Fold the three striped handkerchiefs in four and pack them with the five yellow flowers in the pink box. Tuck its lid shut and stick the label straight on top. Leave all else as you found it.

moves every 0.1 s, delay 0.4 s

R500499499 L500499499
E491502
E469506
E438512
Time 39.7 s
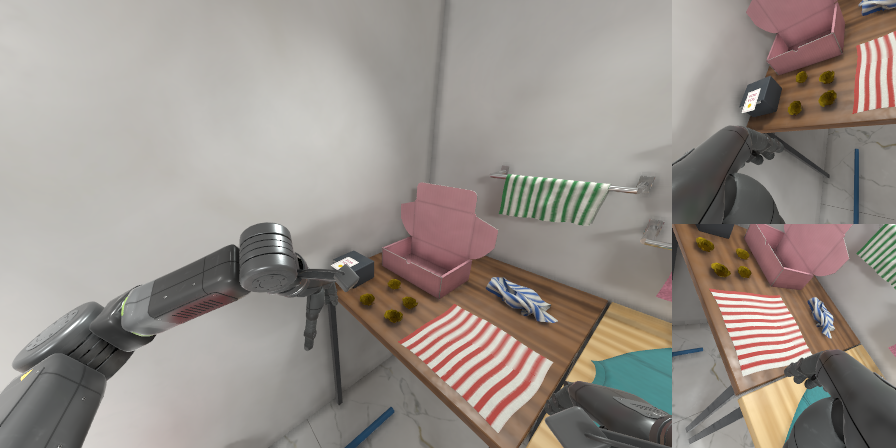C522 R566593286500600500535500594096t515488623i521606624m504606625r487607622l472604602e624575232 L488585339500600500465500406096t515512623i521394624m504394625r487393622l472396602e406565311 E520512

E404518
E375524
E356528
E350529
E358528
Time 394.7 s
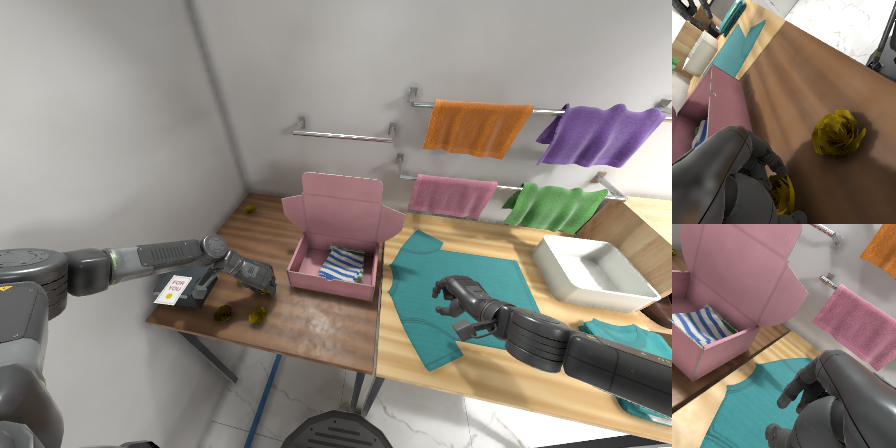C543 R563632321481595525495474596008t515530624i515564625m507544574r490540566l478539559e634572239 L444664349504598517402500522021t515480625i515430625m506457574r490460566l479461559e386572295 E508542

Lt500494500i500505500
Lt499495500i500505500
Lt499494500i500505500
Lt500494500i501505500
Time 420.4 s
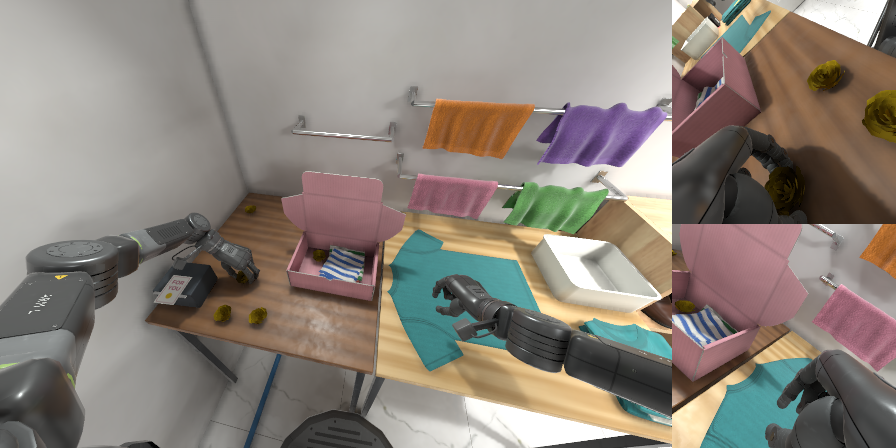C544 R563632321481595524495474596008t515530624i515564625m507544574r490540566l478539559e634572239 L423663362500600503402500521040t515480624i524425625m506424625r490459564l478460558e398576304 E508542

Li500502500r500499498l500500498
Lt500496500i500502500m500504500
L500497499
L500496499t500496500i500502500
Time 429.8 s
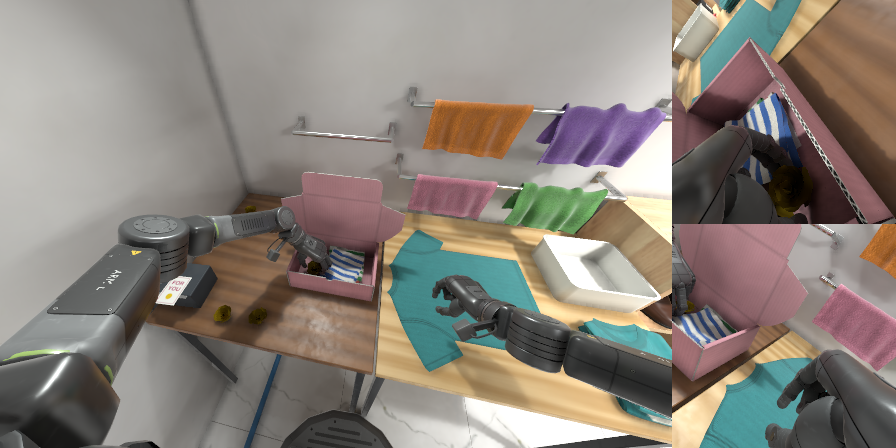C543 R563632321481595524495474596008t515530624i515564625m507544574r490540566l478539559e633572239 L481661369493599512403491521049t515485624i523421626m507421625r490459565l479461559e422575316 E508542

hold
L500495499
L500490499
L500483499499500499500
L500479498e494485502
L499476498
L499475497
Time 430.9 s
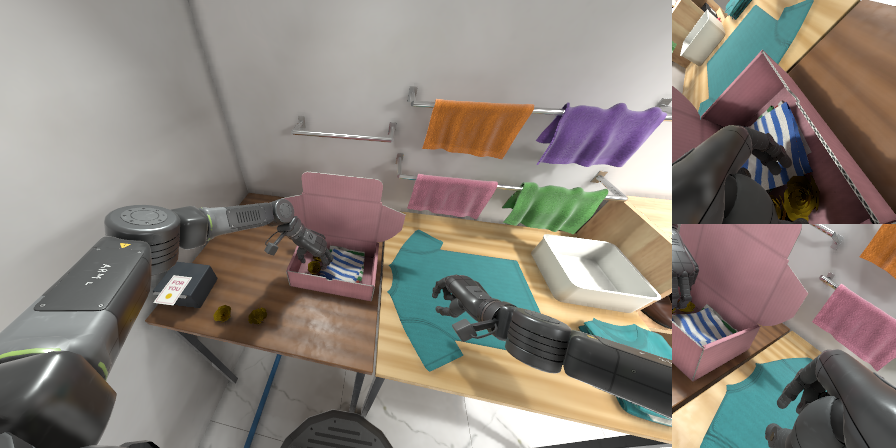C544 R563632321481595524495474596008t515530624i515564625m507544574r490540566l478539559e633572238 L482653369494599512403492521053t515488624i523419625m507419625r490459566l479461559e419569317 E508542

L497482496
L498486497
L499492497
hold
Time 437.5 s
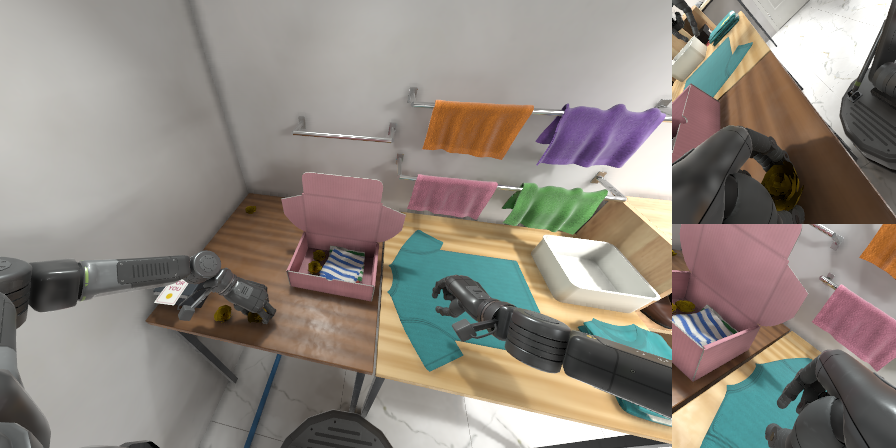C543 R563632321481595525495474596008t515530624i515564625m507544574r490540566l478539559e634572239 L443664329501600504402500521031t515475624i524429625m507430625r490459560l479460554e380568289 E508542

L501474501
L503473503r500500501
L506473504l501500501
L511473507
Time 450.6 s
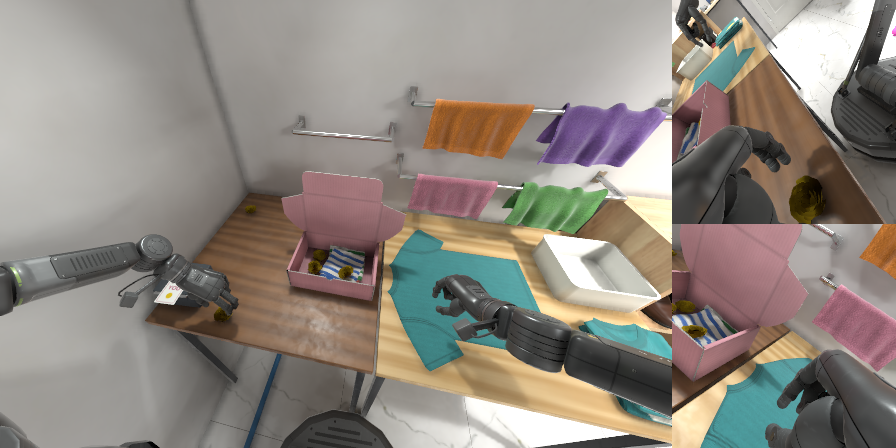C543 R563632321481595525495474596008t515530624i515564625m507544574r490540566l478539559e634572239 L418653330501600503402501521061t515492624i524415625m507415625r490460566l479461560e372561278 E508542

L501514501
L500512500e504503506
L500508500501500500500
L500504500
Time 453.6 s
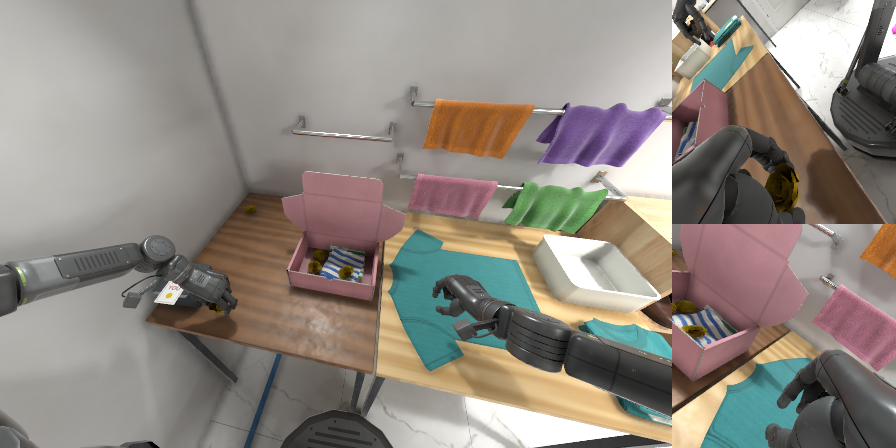C543 R563632321481595525495474596008t515530624i515564625m507544574r490540566l478539559e634572239 L418652330501600503402500521034t515477624i524429626m506427625r490459562l478461557e372561278 E508542

L523482510
L522488509
L522491509
L521494510501500500500
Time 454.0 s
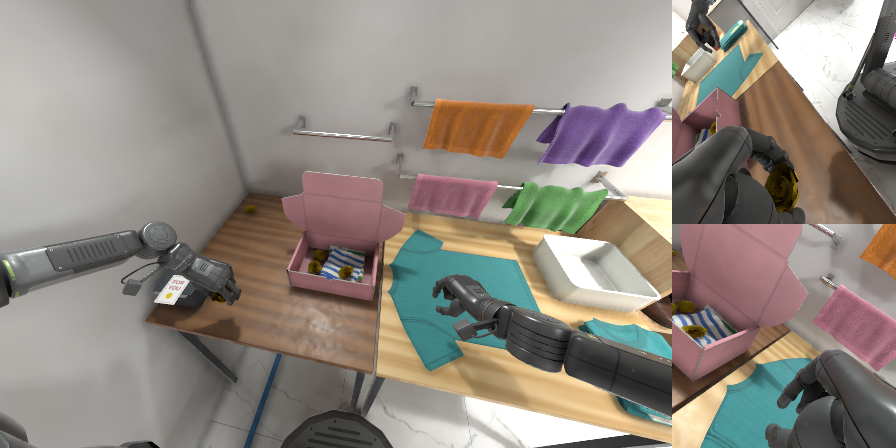C543 R563632321481595525495474596008t515530624i515564625m507544574r490540566l478539559e634572239 L424643333501600503402500521034t515477624i524428625m506427625r490459564l479461558e372559278 E508542

L522495510
L522496510l500500501
L523496511501500500500
L523496512502500500500
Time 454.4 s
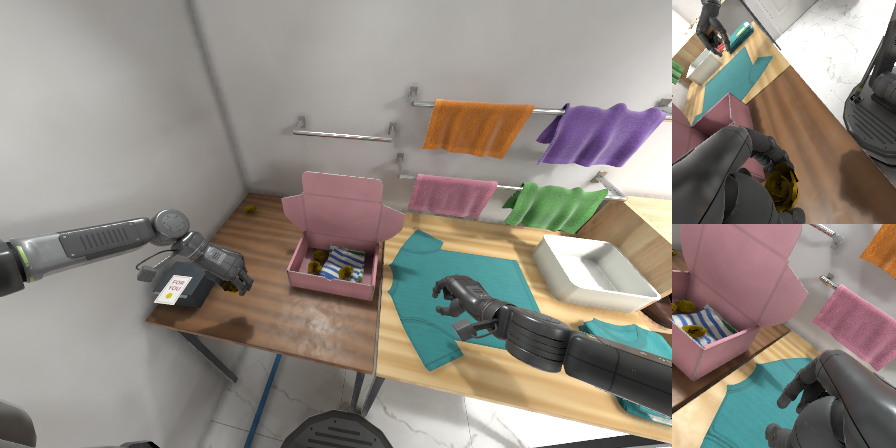C543 R563632321481595525495474596008t515530624i515564625m507544574r490540566l478539559e634572239 L432637336500600503402500521035t515477625i524428625m506427625r490459564l479461558e375557283 E508542

L524496512
L523496512501500501500e514496518
L524497512501500501500
L525497512
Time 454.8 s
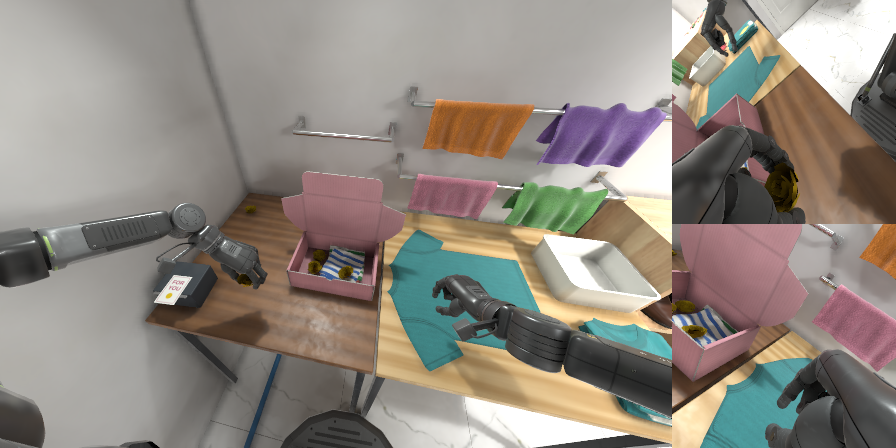C543 R563632321481595525495474596008t515530624i515564625m507544574r490540566l478539559e634572239 L441636340500600504402499521035t515477625i524428625m506427625r490459565l479461559e378558289 E508542

L525497512502500500500
L525497514
L525497514
L526497514501500501500
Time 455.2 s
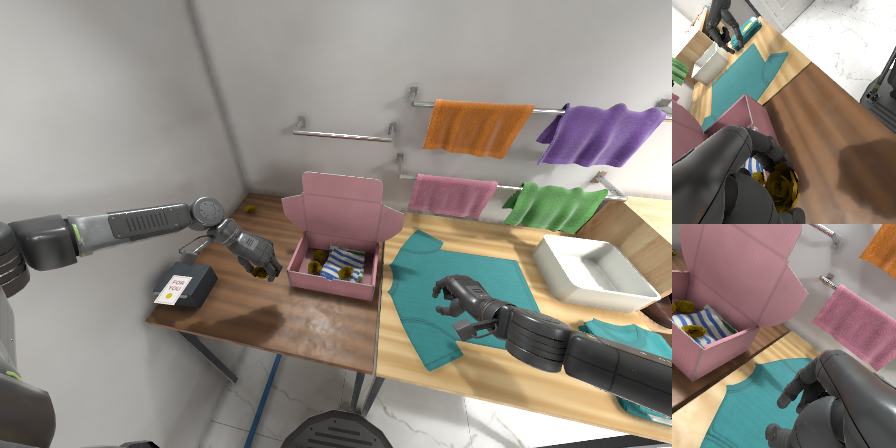C543 R563632321481595525495474596008t515530624i515564625m507544574r490540566l478539559e634572239 L451635345499600506402498521035t515477625i524428625m506427625r490459565l479461559e384557295 E508542

L525497513
L526497513502500500500e521498517
L525498513
L525498513502500500500
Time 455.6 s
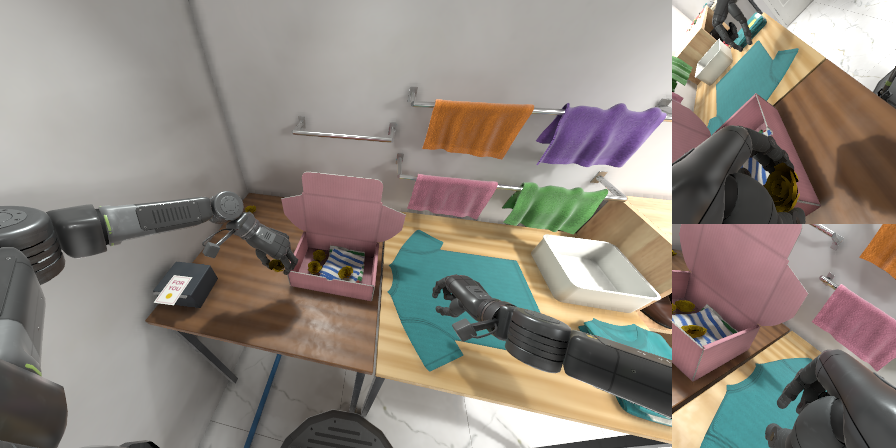C543 R563632321481595525495474596008t515530624i515564625m507544574r490540566l478539559e634572239 L461634351499600507402498521035t515477625i524428625m506427625r490459565l479461559e390558302 E508542

L525499514
L525499513501500501500
L525498513501500501500
L524498513
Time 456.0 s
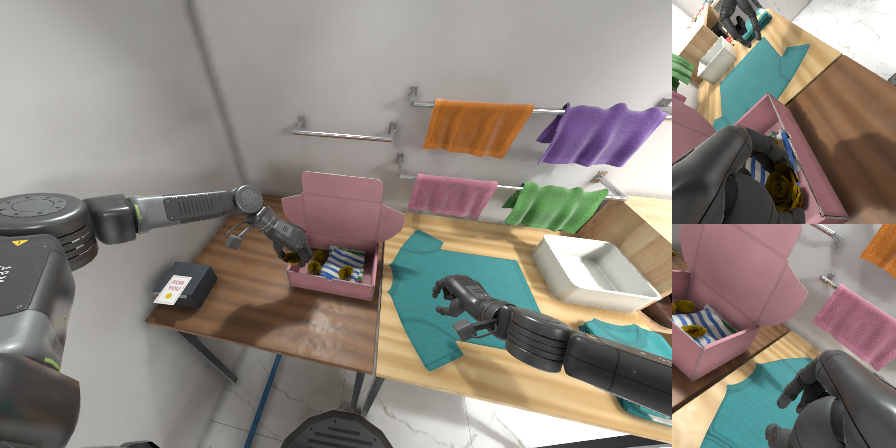C544 R563632321481595524495474596008t515530624i515564625m507544574r490540566l478539559e633572239 L471633356499600509402497521035t515477625i524428625m506427625r490459565l479461559e398557308 E508542

L523498513502500500500
L524500512502500500500e524500510
L525501512502500501500
L526503513502500501500
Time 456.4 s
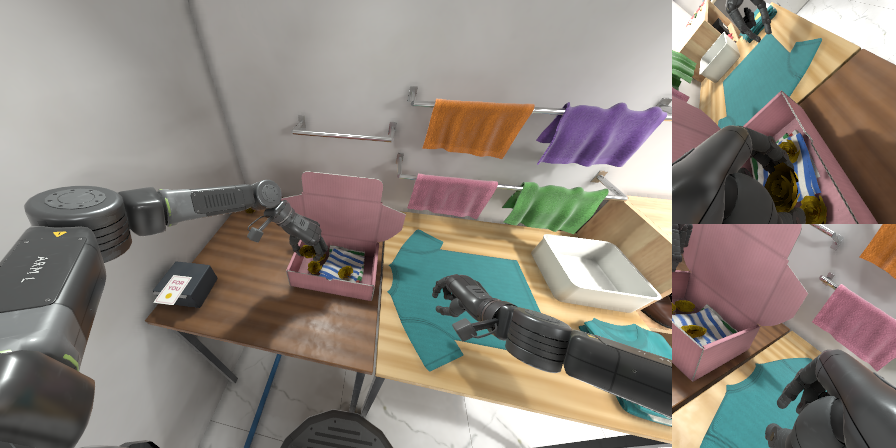C544 R563632321481595524495474596008t515530624i515564625m507544574r490540566l478539559e633572239 L481633362497599510402495521035t515477625i524428625m506427625r490459565l479461559e408558314 E508542

L526505514502500501500
L524508513503500501500
L521510511
L514511509502500501500
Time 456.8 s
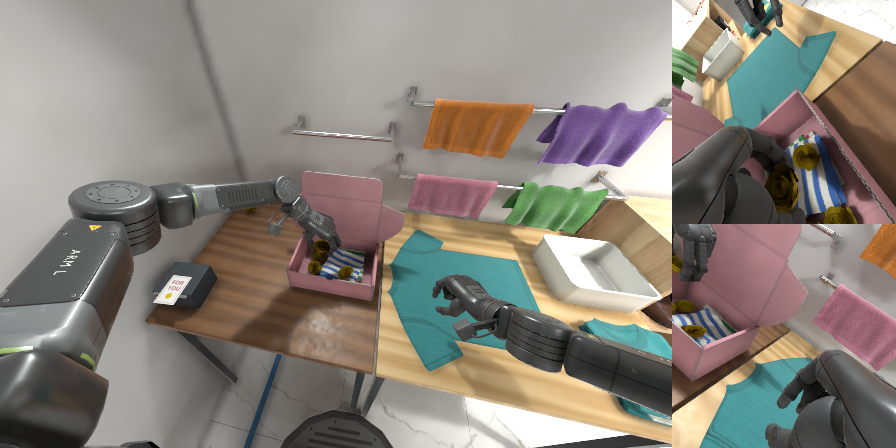C544 R563632321481595524495474596008t515530624i515564625m507544574r490540566l478539559e633572239 L491633367497599511402494521035t515477625i524428625m506427625r490459565l479461559e418559318 E508542

L508515506
L503519504
L501522502501500500500e511513499
L499520501e509511499
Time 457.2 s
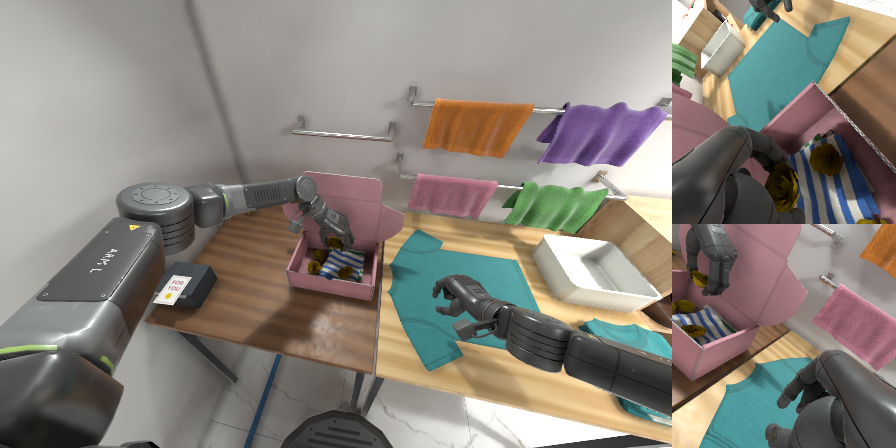C544 R563632321481595524495474596008t515530624i515564625m507544574r490540566l478539559e633572238 L500637372495599514403492521035t515477625i524428625m506427625r490459565l479461559e429562321 E508542

L499516500e507509499
L499509499
L499503499
hold
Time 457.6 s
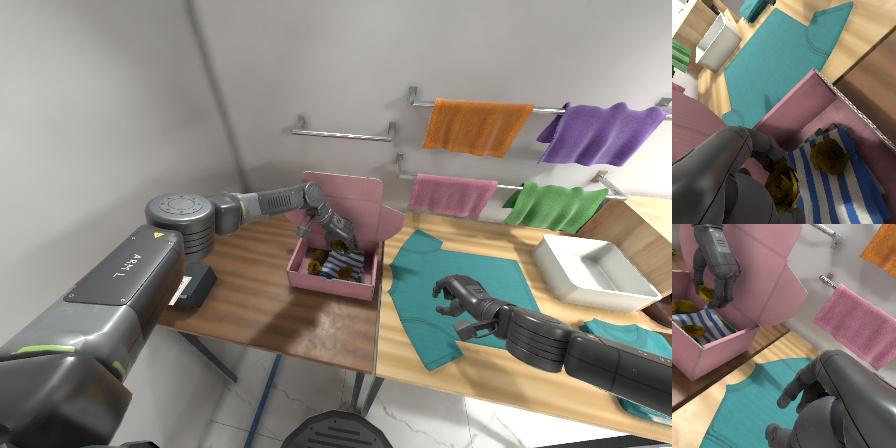C544 R563632321481595524495474596008t515530624i515564625m507544574r490540566l478539559e633572238 L503644375494599515403491521035t515477625i524428625m506427625r490459565l479461559e435568321 E508542

hold
hold
hold
L498499499
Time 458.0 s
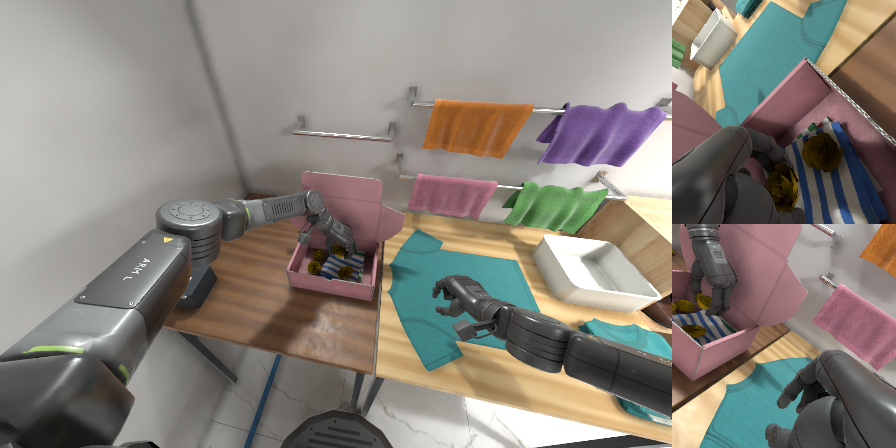C544 R563632321481595524495474596008t515530624i515564625m507544574r490540566l478539559e633572238 L503649375494599515403491521035t515477625i524428625m506427625r490459565l479461559e437570320 E508542

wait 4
L499501499
L498502500
L498504500
L499504500
L499505500
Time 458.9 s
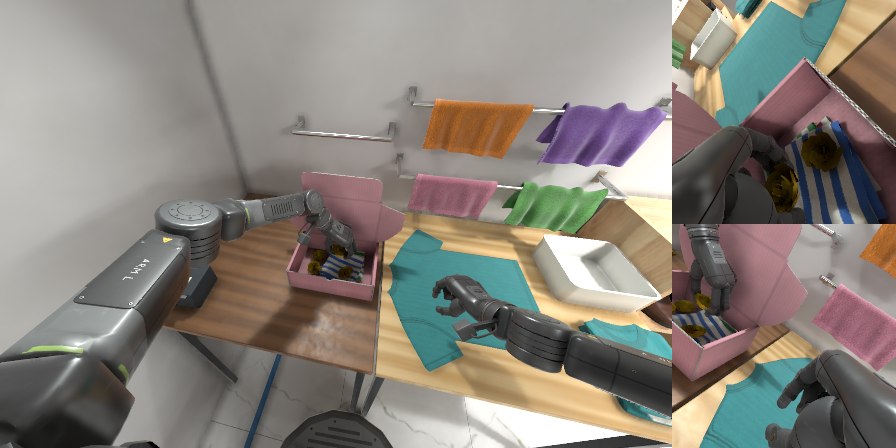C544 R563632321481595525495474596008t515530624i515564625m507544574r490540566l478539559e633572238 L503649375494599515403491521035t515477625i524428625m506427625r490459565l479461559e437570320 E508542

L499505501
L499505500
L499505500
L498505500
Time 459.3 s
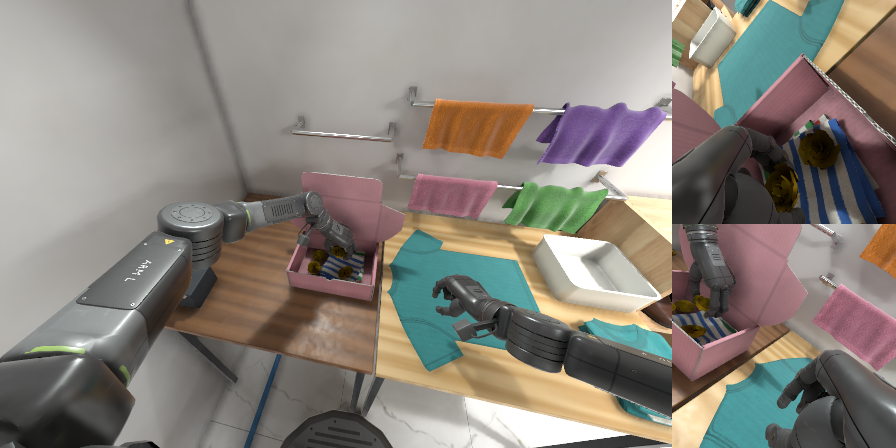C544 R563632321481595524495474596008t515530624i515564625m507544574r490540566l478539559e633572238 L502651375494599515403491521035t515477625i524428625m506427625r490459565l479461559e437572320 E508542

L498504500
L499503500
hold
L499500499500501500500
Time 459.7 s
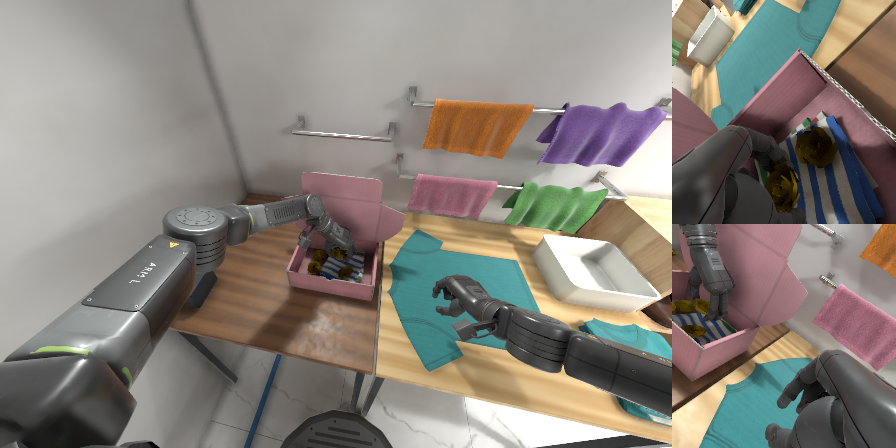C544 R563632321481595524495474596008t515530624i515564625m507544574r490540566l478539559e633572238 L502653375494599515403491521035t515477625i524428625m506427625r490459565l479461559e439573320 E508542

L499499499
hold
hold
Lt500499500m499500500
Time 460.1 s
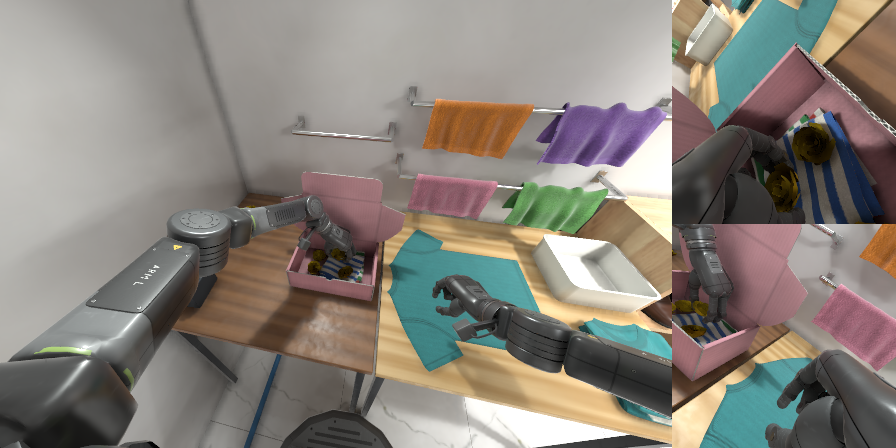C544 R563632321481595524495474596008t515530624i515564625m507544574r490540566l478539559e633572238 L502655376494599515403491521035t515477625i524428625m506427625r490459565l479461559e440575319 E508542

Lt500501500m500499500
Li500499500
Lt500502500i500498500m501498500
Lt500503500i500497500m500497500
Lt500508500i500492500m500494500r500500501
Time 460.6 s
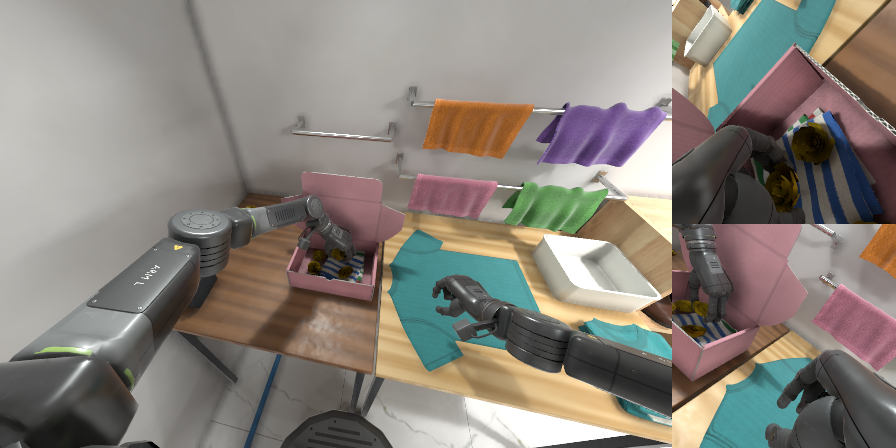C544 R563632321481595524495474596008t515530624i515564625m507544574r490540566l478539559e633572238 L502655376494599515403491522035t515477625i524428625m506427625r490459565l479461559e440575319 E508542

Lt500508500i500492501m500494500
Li500495501l500500501
hold
Lr500501501
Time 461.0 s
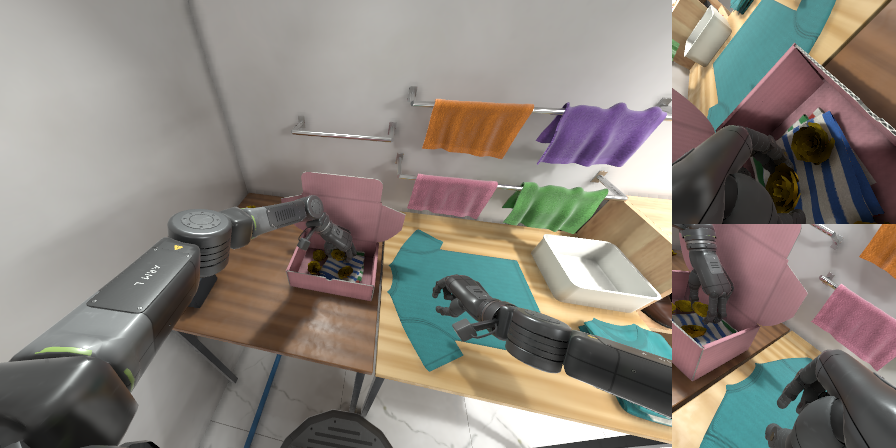C544 R563632321481595524495474596008t515530624i515564625m507544574r490540566l478539559e633572238 L502655376494599515403491522039t515479625i524426625m507425626r490459565l479461559e440575319 E508542

hold
hold
hold
L499489499
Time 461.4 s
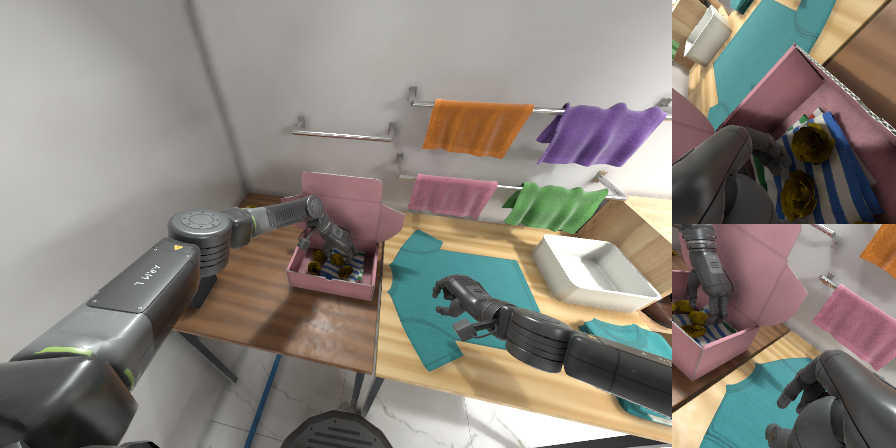C544 R563632321481595524495474596008t515530624i515564625m507544574r490540566l478539559e633572238 L502655376494599515403491522053t515487625i524419626m507419626r490459565l479461560e440575319 E508542

L498477498500499499500
L495463497500497499500e479474504
L490457494499495498500e472469503
L481459490498492498500e464469499
L471468487496489497500e456475492
L465479487497485496500e453481488
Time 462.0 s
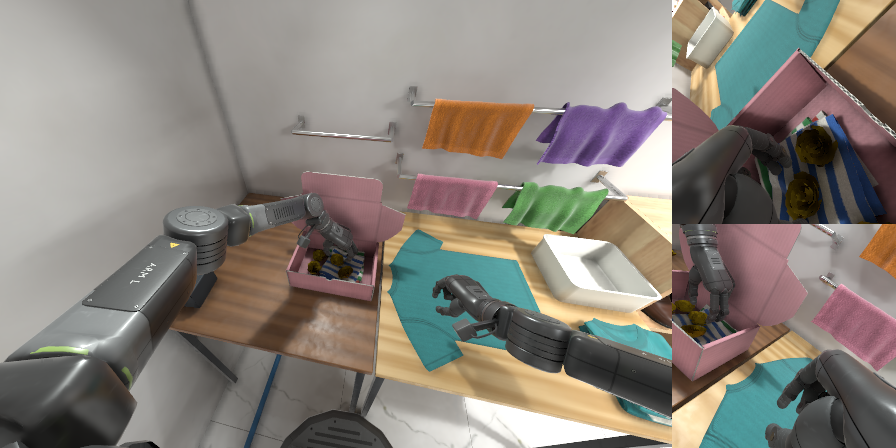C544 R563632321481595524495474596008t515530624i515564625m507544574r490540566l478539559e633572238 L502651375495599515403491521053t515487625i524419626m507419626r490460566l479461560e438572320 E508542

L463488489498483496500e454486485
L462494490499482496500e457488483
L461495492500482496500e460487481
L460495493500482496500
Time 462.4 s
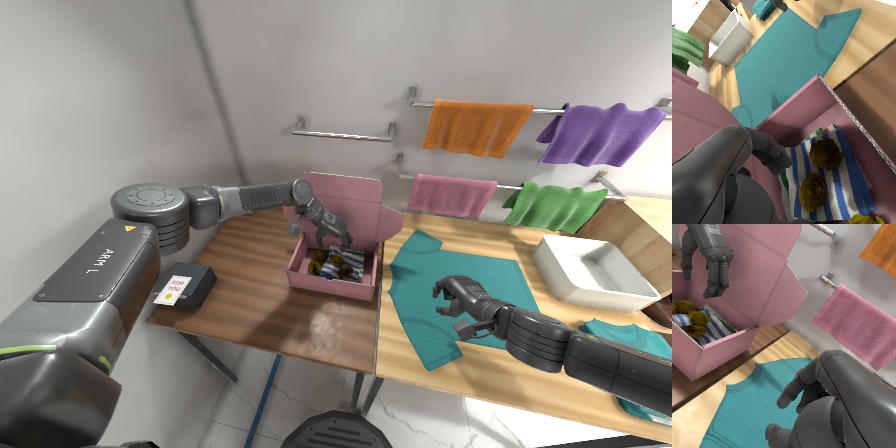C543 R563632321481595525495474596008t515530624i515564625m507544574r490540566l478539559e633572239 L496636372496599513401494512053t515487625i524419626m507419626r490460566l479461560e424561320 E508542

L460497493500482497500
L460497495499482497500
L461497497499482497500
L463498499500482497500e477490481
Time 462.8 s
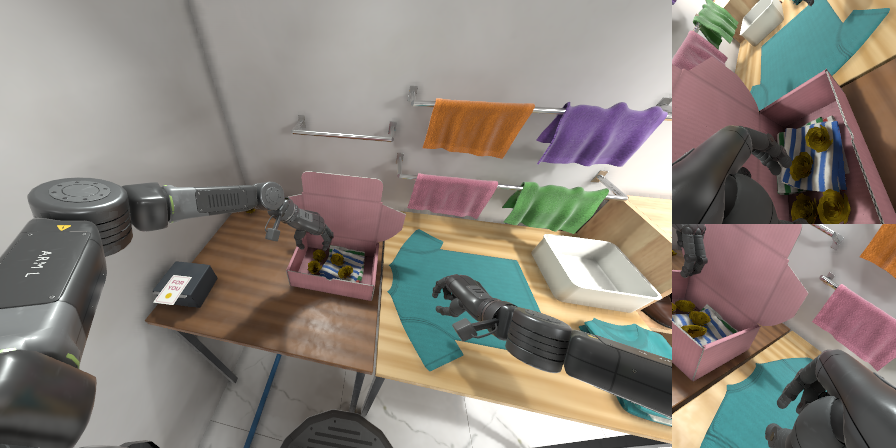C544 R563632321481595525495474596008t515530624i515564625m507544574r490540566l478539559e633572239 L481633369499599511401500487053t515487625i524419626m507419626r490460566l479461560e407555313 E508542

L465499501500482497500e480490482
L468499503500482497500e484494485
L471499505500482497500e485498485
L473500506501482498500e489498489
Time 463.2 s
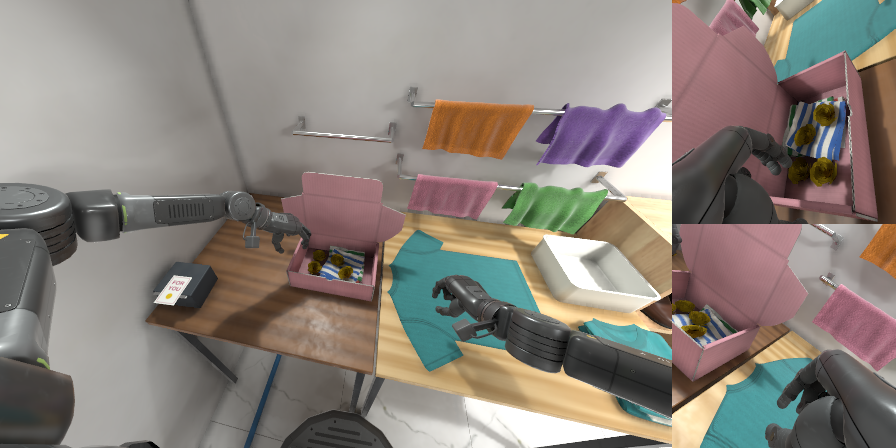C543 R563632321481595524495474596008t515530624i515564625m507544574r490540566l478539559e634572239 L466632367500600510407504463053t515487625i524419626m507419626r490460566l479461560e394552305 E508542

L473500507501482498500e490499489
L475501508501482498500e491504490
L476501509501482497500e491507490
L476502510502482498500
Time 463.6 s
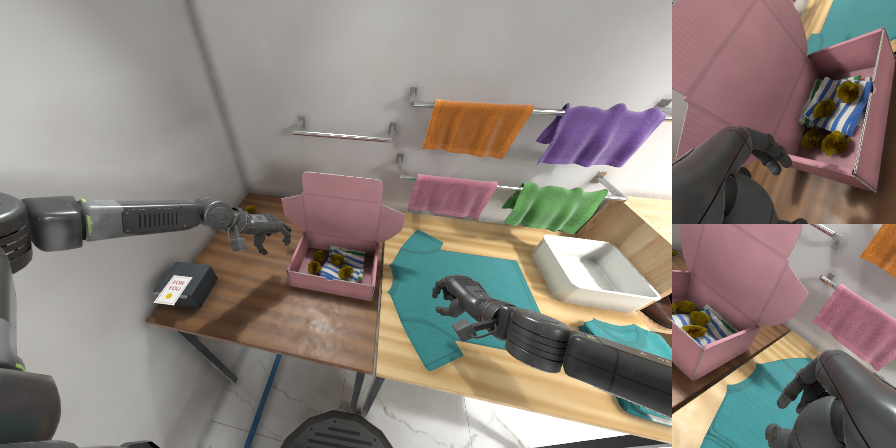C543 R563632321481595524495474596008t515530624i515564625m507544574r490540566l478539559e634572239 L453632368502599510419508441053t515487625i524419626m507419626r490460566l479461560e387550299 E508542

L476502511502482498500
L478503512501481498500
L478503513501481498500
L479502513502481498500
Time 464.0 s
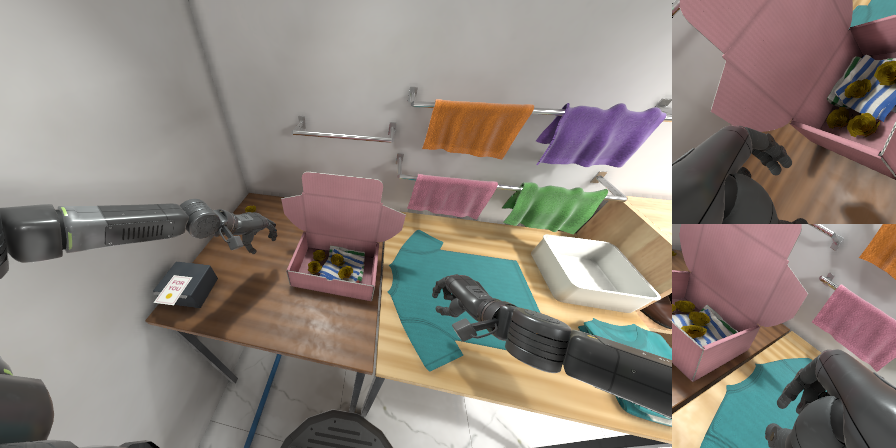C543 R563632321481595525495474596008t515530624i515564625m507544574r490540566l478539559e634572239 L443633372503599512436511424053t515487625i524419626m507419626r490460566l479461560e383550295 E508542

L479503513502482498500
L481503513501482497500
L482503514501482498500
L483503514502482498500
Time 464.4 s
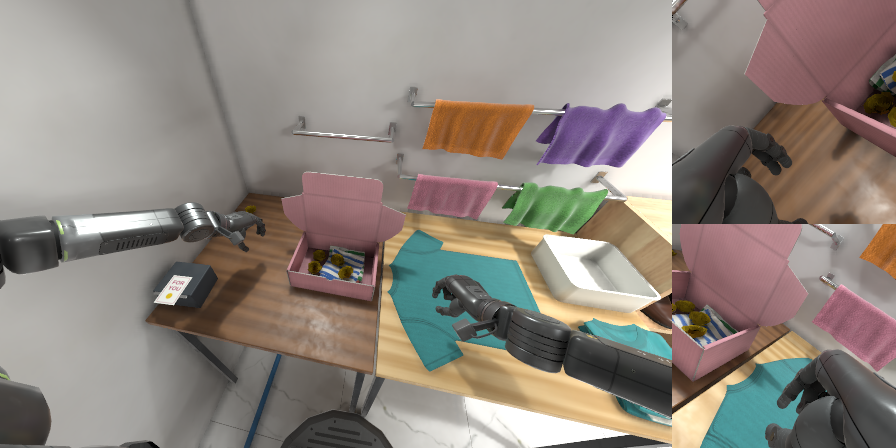C543 R563632321481595525495474596008t515530624i515564625m507544574r490540566l478539559e634572239 L434634377502599514457514411053t515487625i524419626m507419626r490460566l479461560e381554292 E508542

L484504515502481499500
L485505516501481499500
L486505519501482500500e512506513
L488506521502482501500e516506517
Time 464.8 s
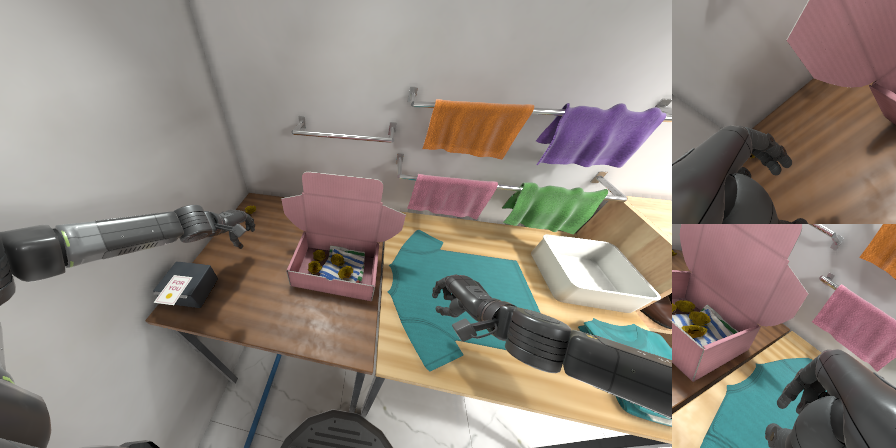C543 R563632321481595525495474596008t515530624i515564625m507544574r490540566l478539559e634572239 L426636382502599516481516403053t515487625i524419626m507419626r490460566l479461560e381559291 E508542

L489505523502482501500
L490506523502482501500
L491506523501483501500
L493506519501487501500
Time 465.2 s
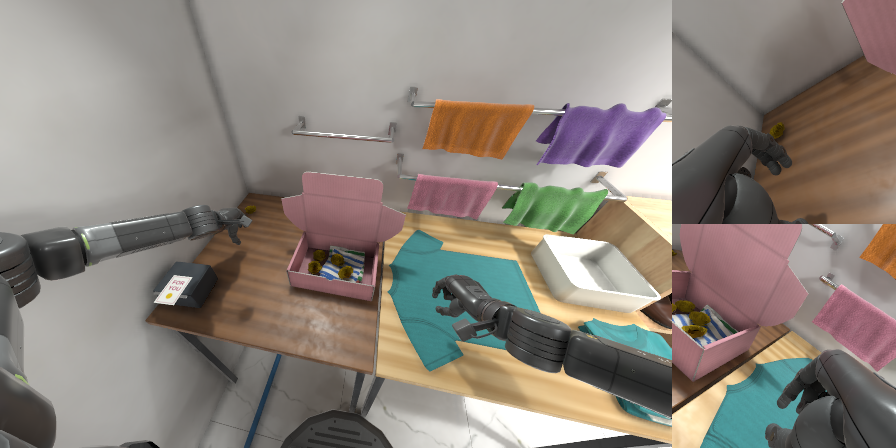C543 R563632321481595525495474596008t515530624i515564625m507544574r490540566l478539559e634572239 L420638389499598518507518402053t515487625i524419626m507419626r490460566l479461560e384563295 E508542

L495503514501490500500
L497502506
hold
hold
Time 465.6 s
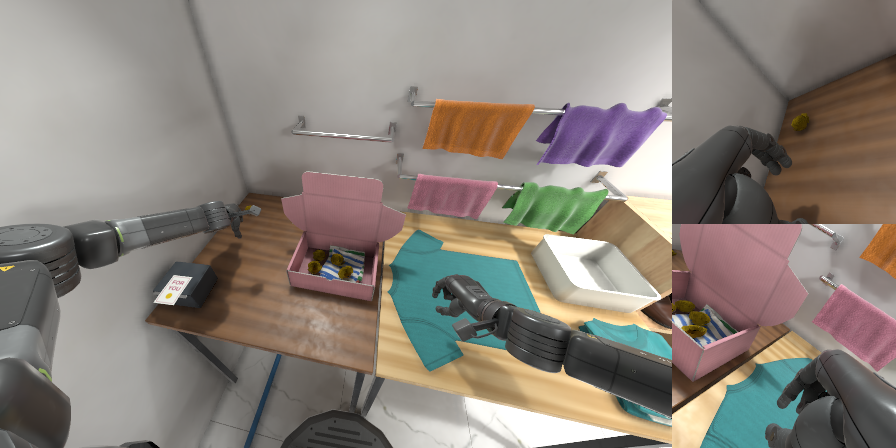C544 R563632321481595525495474596008t515530624i515564625m507544574r490540566l478539559e634572239 L415641398494598519530520407053t515487625i524419626m507419626r490460566l479461560e392566302 E508542

L500498499
hold
hold
hold
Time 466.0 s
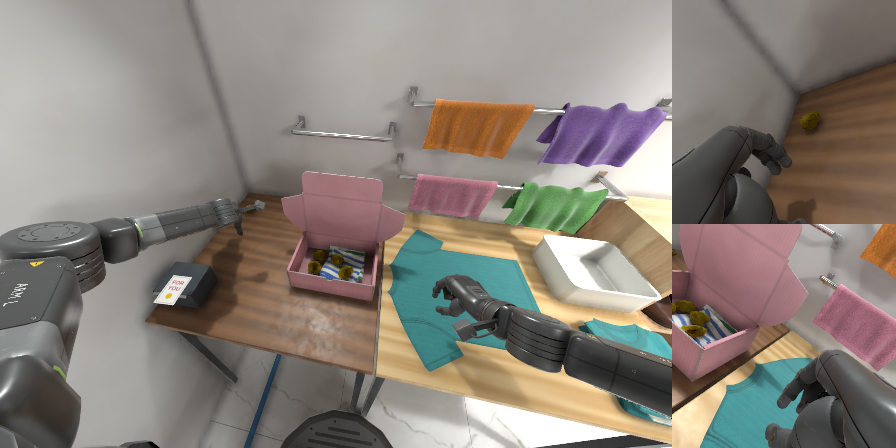C544 R563632321481595524495474596008t515530624i515564625m507544574r490540566l478539559e634572239 L414642402492598519538521410053t515487625i524419626m507419626r490460566l479461560e396568305 E508542

L501498499
hold
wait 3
R500498499
Re501502500 L500498499e499501500
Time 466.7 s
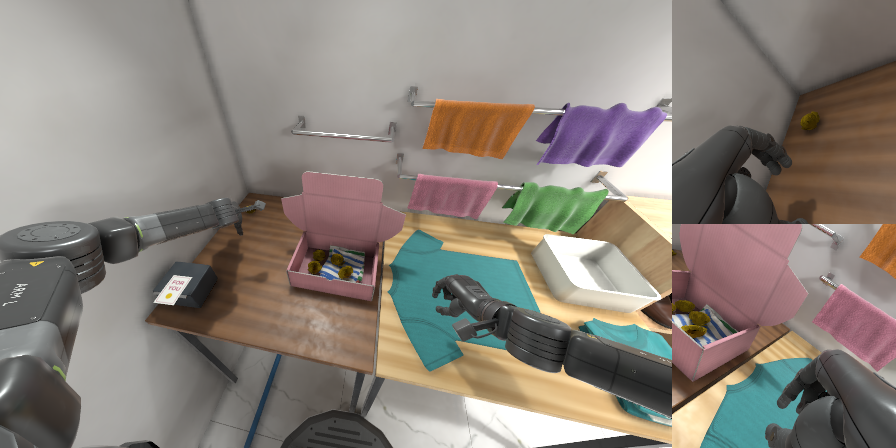C544 R563632321481595524495474596008t515530624i515564625m507544574r490540566l478539559e634572239 L414642402492598519538521410053t515487625i524419626m507419626r490460566l479461560e396568305 E508542

Re502505499 Le497504500
Re502509499 L500498499e495507499
Re503510499 Le494509499
R500498499e503511499 Le493510499
Re503512500 Le492511499
Re503513500 Le492512499
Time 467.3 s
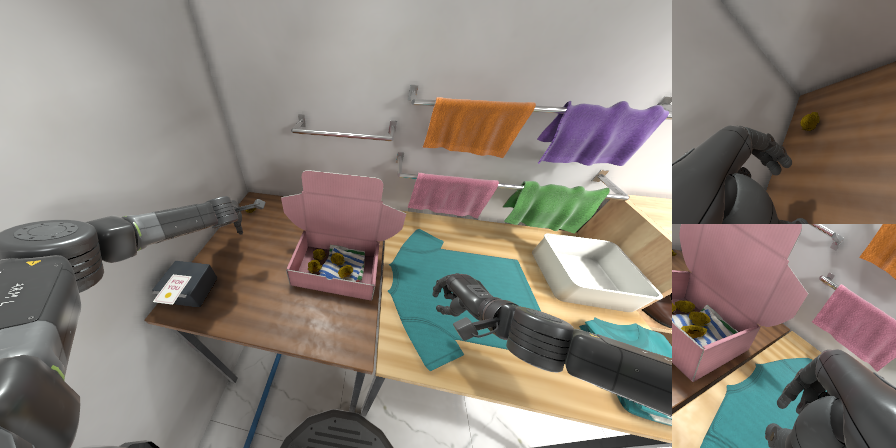C544 R563630321481595524495474596008t515530624i515564625m507544574r490540566l478539559e634571238 L414640402492598519538521410053t515487625i524419626m507419626r490460566l479461560e395567304 E508542

Re503514500 Le492513499
Re503515500 Le492514499
Re503514500 Le493514499
Re502512500 L500499500e494513500
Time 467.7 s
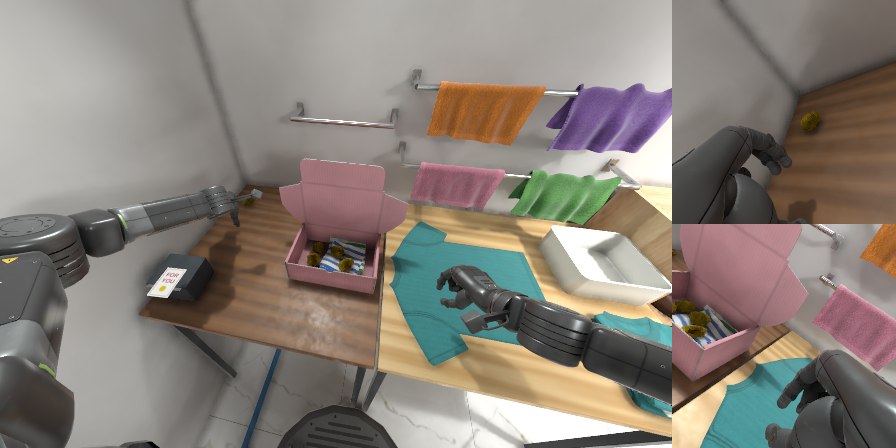C545 R562622319481595525495474596008t515530624i515564625m507544574r490540566l478539559e635567236 L414632400492598519538521410053t515487625i524419626m507419626r490460566l479461560e392563302 E508542

R500499499e502510501 Le496511500
R500501499e501509501 L500500499e497509500
Re501507501 Le498506500
hold
